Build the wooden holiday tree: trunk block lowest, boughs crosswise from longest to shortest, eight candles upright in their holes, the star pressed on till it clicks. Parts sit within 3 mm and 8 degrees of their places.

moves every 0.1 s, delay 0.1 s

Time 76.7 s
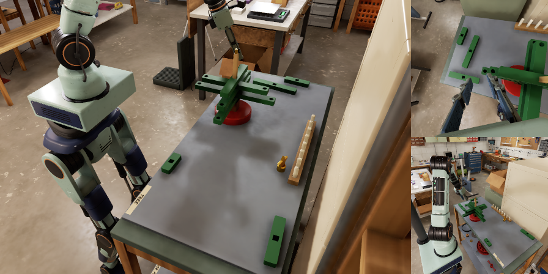C540 R532626534542591500501500400041e443514492

R539524516500518498500
R541527511500519498500
R543529508500519497500
R543531507500518497500
R541531506500517498500
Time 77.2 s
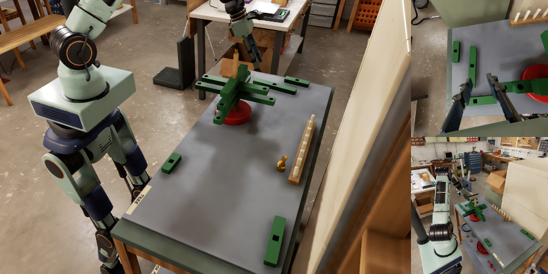C540 R554641541543589484467499405041e460537510

R536528503500515498500
R529525502500512498500
R520519500500508498500
R512514499500504499500
R505507499
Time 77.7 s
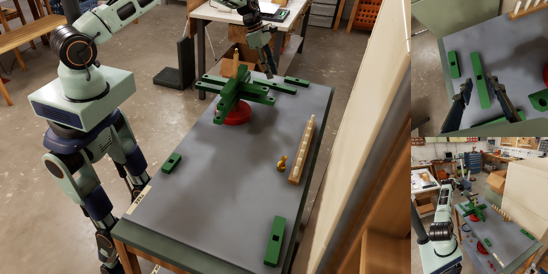C540 R567652543540588475450499413041e470559516

R502503499
hold
hold
hold
R503507498
R506514496
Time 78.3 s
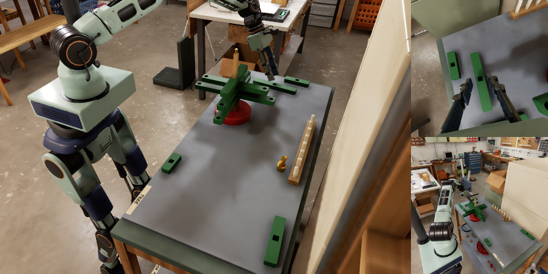C540 R568654543541588476450499413041e470561516

R506520496
R504519498
R502516499
R501511500
R500506500
